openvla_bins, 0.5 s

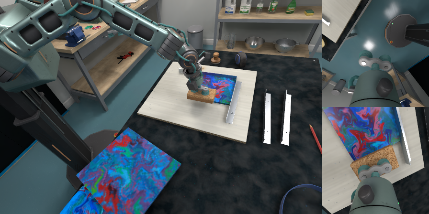R 171 -65 713, 44 59 68, 76 16 -63, 0. L -216 -348 819, 18 73 65, -98 15 10, 40. Camera 1472, -15 -69 -71

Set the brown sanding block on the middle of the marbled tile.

177 86 172 127 130 127 0 128 128 128 128 128 128 255
